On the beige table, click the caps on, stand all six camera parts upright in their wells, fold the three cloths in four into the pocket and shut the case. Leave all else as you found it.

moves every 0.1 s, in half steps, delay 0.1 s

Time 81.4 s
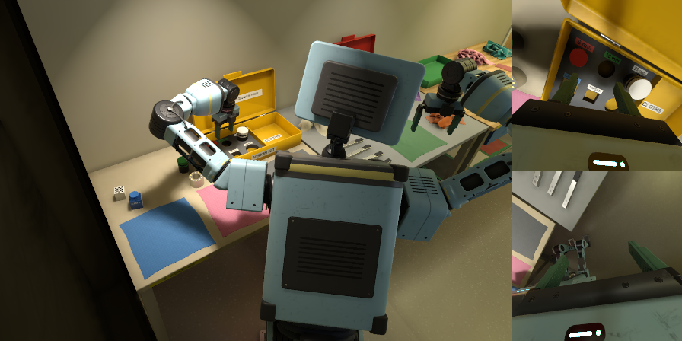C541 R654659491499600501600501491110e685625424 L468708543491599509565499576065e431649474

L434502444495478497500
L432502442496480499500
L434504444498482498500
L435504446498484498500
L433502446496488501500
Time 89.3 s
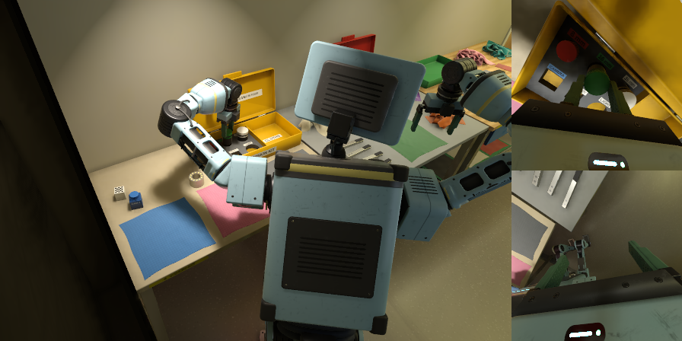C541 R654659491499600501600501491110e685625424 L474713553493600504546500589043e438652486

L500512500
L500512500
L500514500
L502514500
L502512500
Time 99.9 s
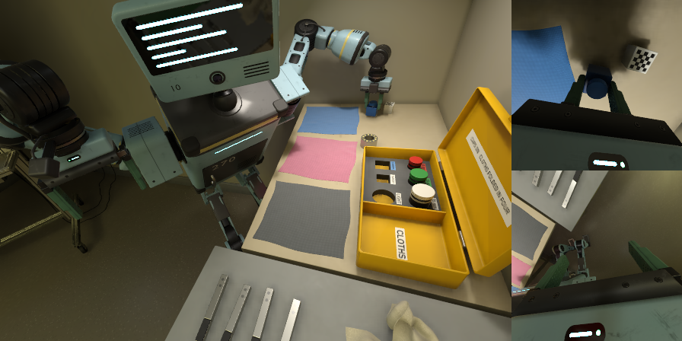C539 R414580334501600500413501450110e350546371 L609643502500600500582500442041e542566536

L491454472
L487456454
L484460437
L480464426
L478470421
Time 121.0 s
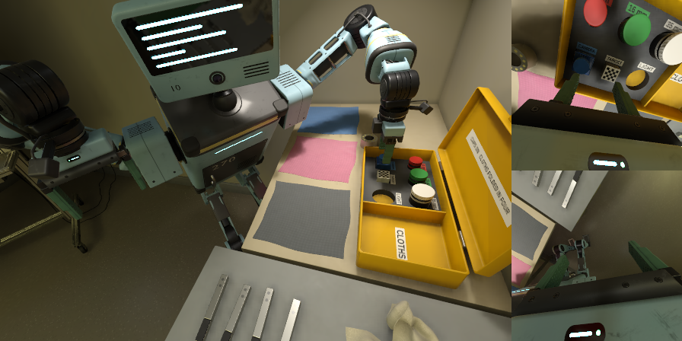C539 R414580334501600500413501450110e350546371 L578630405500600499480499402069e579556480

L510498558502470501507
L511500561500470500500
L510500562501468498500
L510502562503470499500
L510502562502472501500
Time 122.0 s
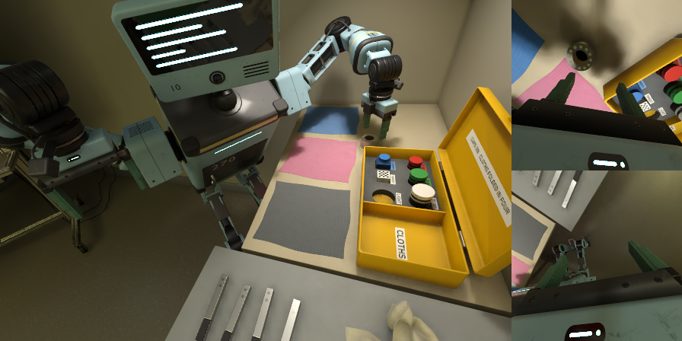C539 R414580334501600500413501450110e350546371 L584633439499600499530500405076e569566515

L507520546501490498505
L505520531502494501500
L504516520502496501497
L502512510
L501508503
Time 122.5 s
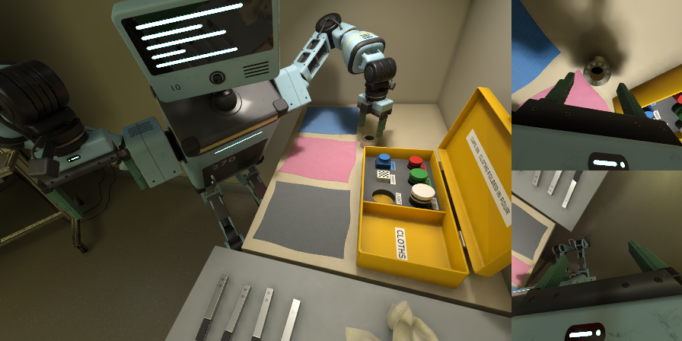C539 R414580334501600500413501450110e350546371 L585638447500600500536500407078e564564519

hold
hold
hold
L500504500500500500503
L500508500500500500496
L500512500
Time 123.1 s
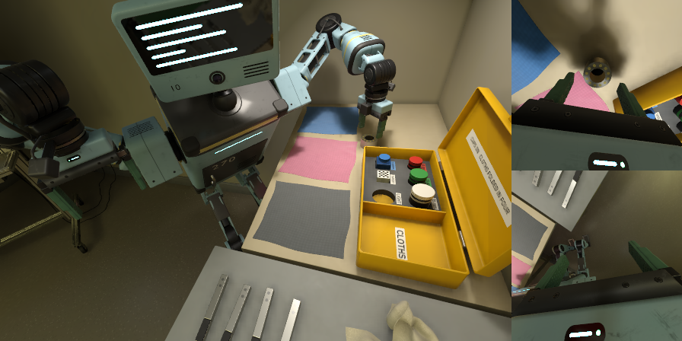C539 R414580334501600500413501450110e350546371 L585639447500600500536500407080e564564519

L500516500500500500492
L499522497
L499526497
L501524498
L501518498
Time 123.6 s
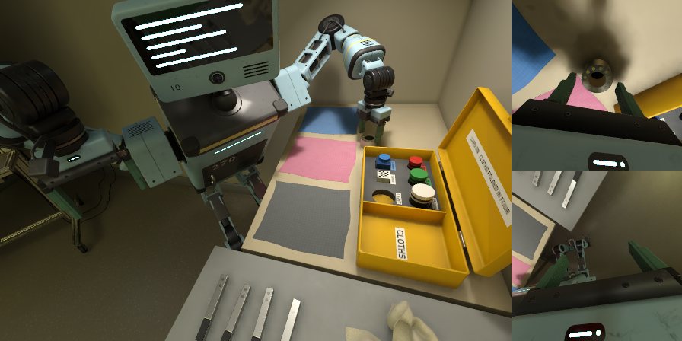C539 R414580334501600500413501450110e350546371 L585645447500600500536500407072e566565518

L500512500
L500508500
L500504500
hold
hold
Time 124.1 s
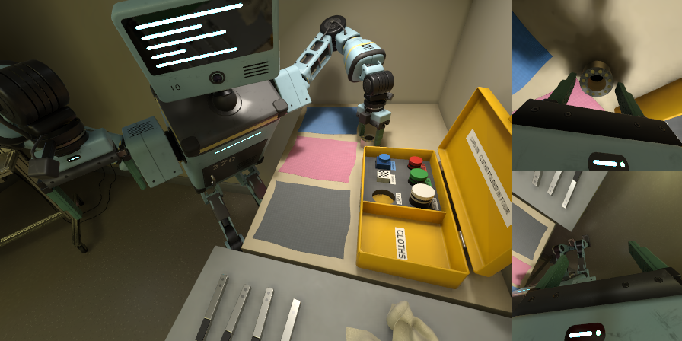C539 R414580334501600500413501450110e350546371 L585647447500600500536500407072e567566517

L500500500500500500460
L500500500500500500460
L500500500500500500460
L500500500500500500460
L500500500500500500490
L500500500500500500490
L500500500500500500490
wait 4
L500494500
L500486500
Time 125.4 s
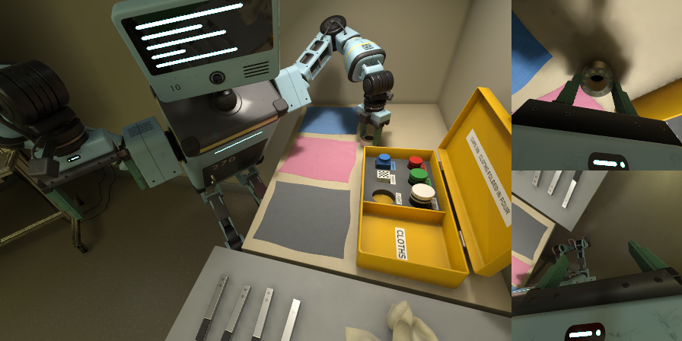C539 R414580334501600500413501450110e350546371 L585647447500600500536500407057e567566517

L502474501
L500464500
L498454499
L500446496
L500446487
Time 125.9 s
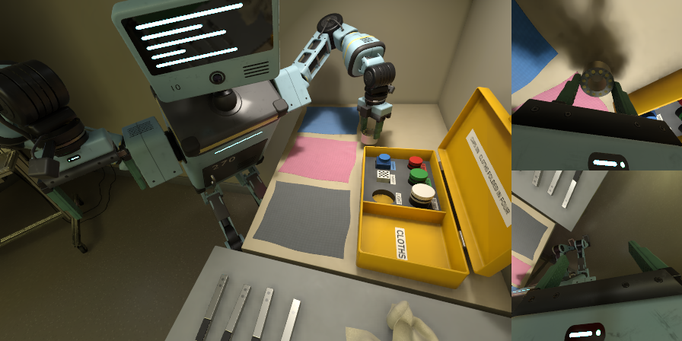C539 R414580334501600500413501450110e350546371 L585638447500600500536500407057e564563519

L497450474e511502490
L492456456
L491464440
L487476425
L484486417e537484427
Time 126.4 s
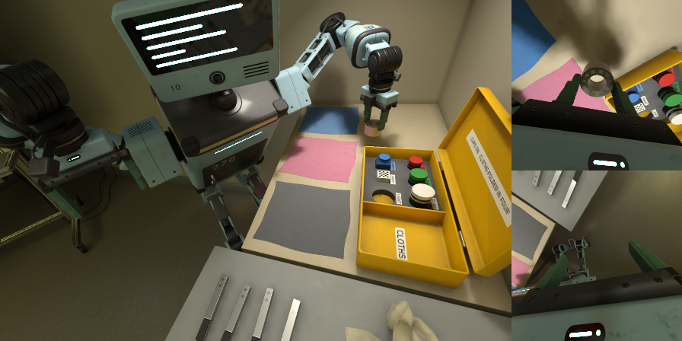C539 R414580334501600500413500450110e350546371 L583625435500600501536501407057e572563509

L484492413e524464418
L482496412498500499500
L481498409
L481500409
L481500409
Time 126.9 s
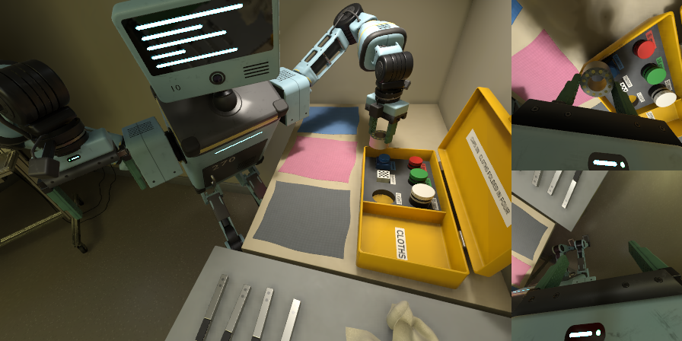C539 R414580334501600500413500450110e350546371 L578624412500600501536501407057e575552484

L481500411
L482502414e500492416
L482502418e512512424
L481506424e516522430
L480508431498502499500e513524435
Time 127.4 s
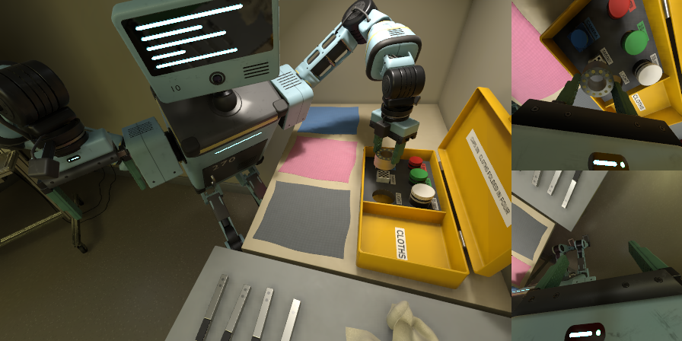C539 R414580334501600500413500450110e350546371 L573625388500600500536501407057e577551461

L483514443e511526445
L487518454e508526455
L491522469e511528468
L495526482e514528480
L499528493e511522490
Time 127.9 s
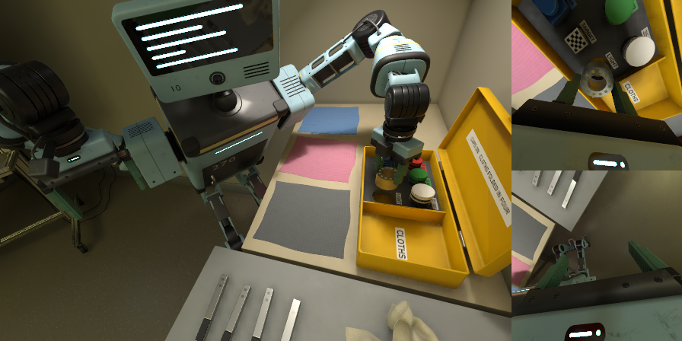C539 R414580334501600500413501450110e350546371 L569629376500600500536500407057e580559450

L501526498
L500518500
L500510500
L500506500
hold
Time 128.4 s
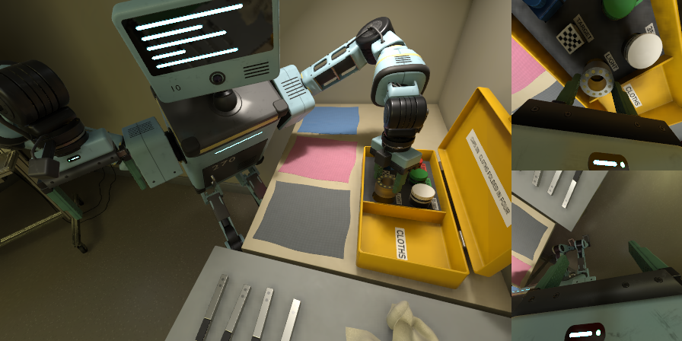C539 R414580334501600500413501450110e350546371 L569635375500600500536500407057e581561449

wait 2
L500500500
L500504500
L498508499
L498512499
L498512499
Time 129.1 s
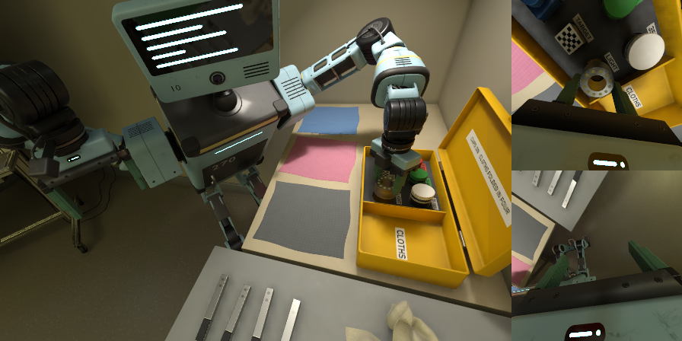C539 R414580334501600500413501450110e350546371 L569636375500600500536500407057e581561448

L498512499
L498512499e505510498
L500512500e509516500
L500510500e509516500
L500510500e509516500
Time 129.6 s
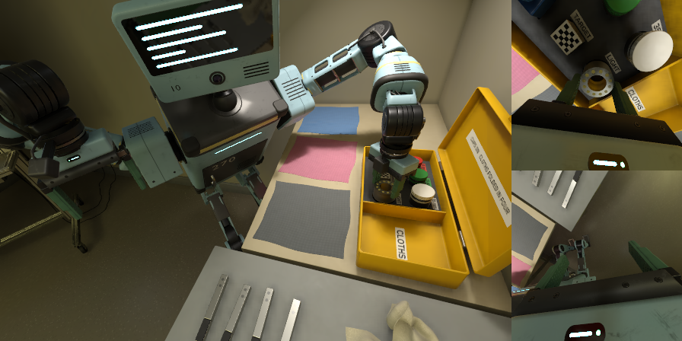C539 R414580334501600500413501450110e350546371 L569640375500600500536500407057e582564448

L500512500
L500514500
L500512500
L500512500
L499512502
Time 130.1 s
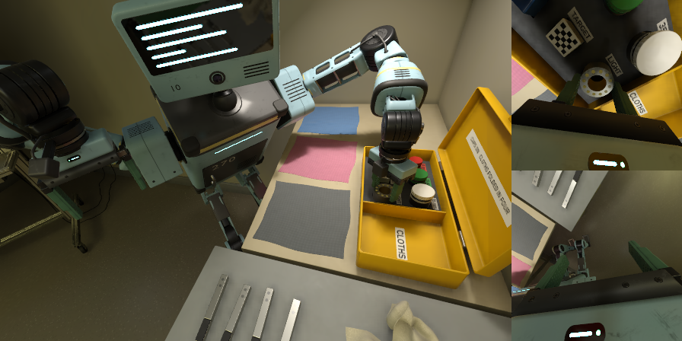C539 R414580334501600500413501450110e350546371 L569643375500600500536500407057e583566447

L499512502
L500508500
L500506500
hold
L500500500
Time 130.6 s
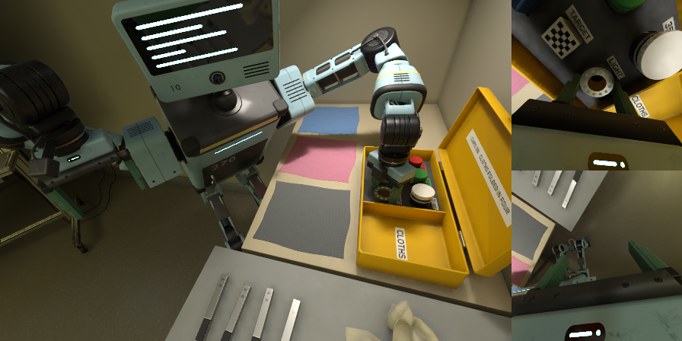C539 R414580334501600500413501450110e350546371 L569646375500600500536500407057e584567447

hold
hold
L500500500500500500514
L500500500500500500505
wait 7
L500498500500500500505
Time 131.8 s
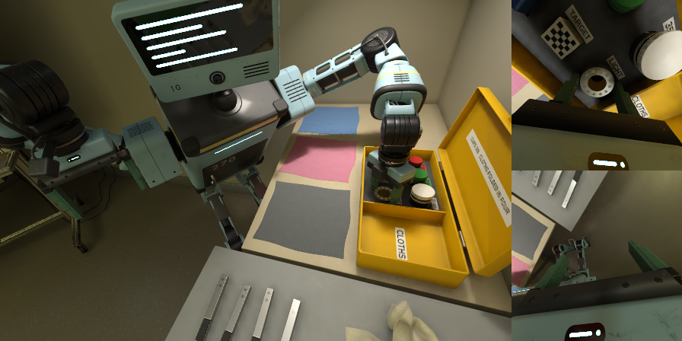C539 R414580334501600500413501450110e350546371 L569646375500600500536500407062e584567447

L500496500
L500492500500500500497
L500484500
L500472500
L500462500
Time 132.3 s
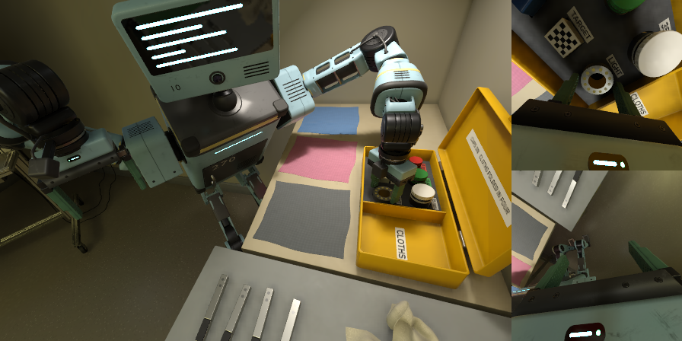C539 R414580334501600500413501450110e350546371 L569642375500600500536500407064e583565448

L499456502500502500500
L496452505500508500500
L492448507500516500500
L489446510500524500500
L487442514500530500500
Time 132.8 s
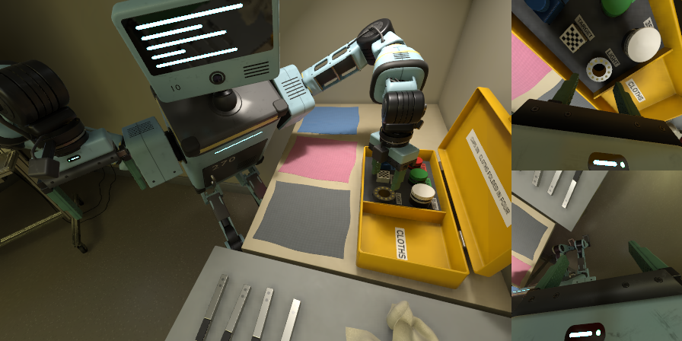C539 R414580334501600500413501450110e350546371 L567628376500600499525499403064e582561451

L486442515502532501500
L484444515502530501500e498490514
L488454512500524500500e498494513
L491468509500516500500
L496482505500510500500
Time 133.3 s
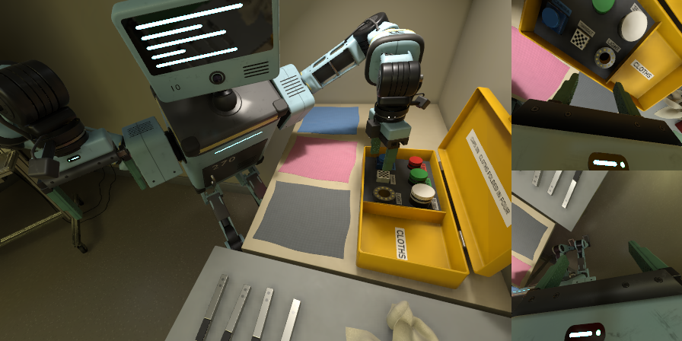C539 R414580334501600500413501450110e350546371 L564615380500600500500500400064e581558455

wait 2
L500500500
hold
B499499502
B498496506
B496491513
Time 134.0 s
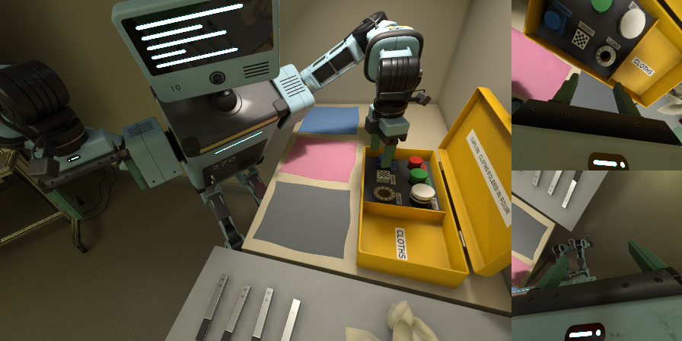C539 R414580334501600500413500450110e350546370 L563614381500600500499500400064e580558457

B494486521
B493482527
B491478533
B490474539
B489471544
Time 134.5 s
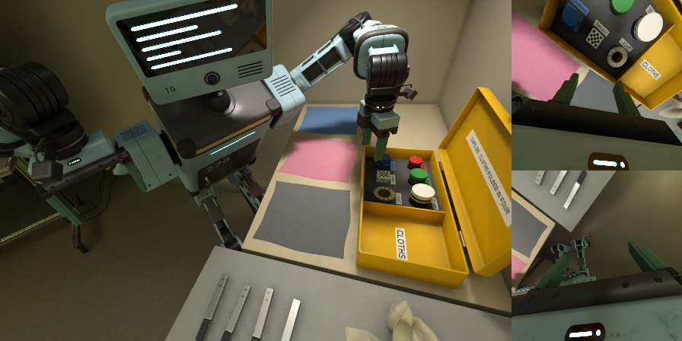C539 R416580330501600500419500442110e348546359 L560614391500600500509500400064e568558470

B487468548
B486465551
B486464553
B486463555
B486463556
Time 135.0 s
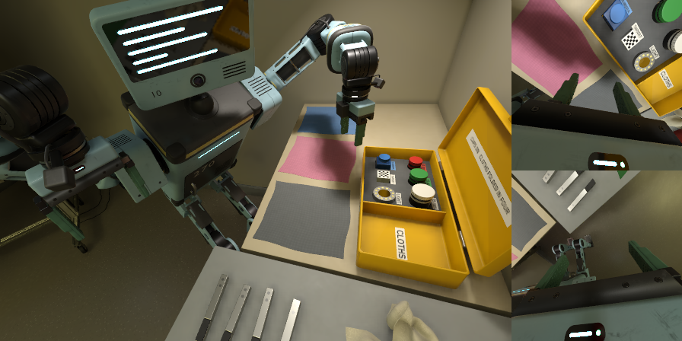C539 R421580323501600500431500427110e349546337 L550614411500600499528500404064e542558489

B486463556
B486463555
B487464553
B487466550
B488469547
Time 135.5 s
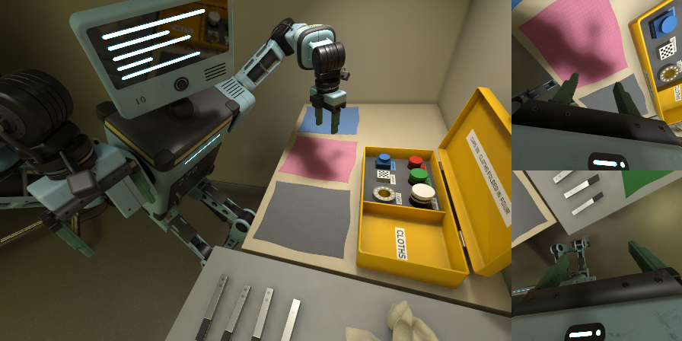C539 R428580316501600500448500415110e355546316 L536614429500600499547499412064e512558504

B489472543
B490475537
B491479532
B493483525
B495488519
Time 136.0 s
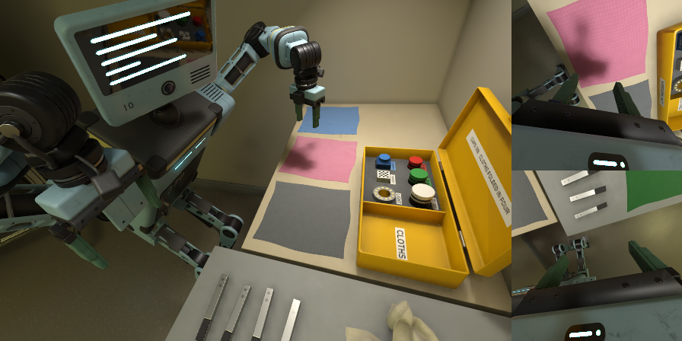C539 R433580313501600500461501408110e361546302 L524614440500600500559500420064e491558511

B497492512
hold
hold
hold
hold
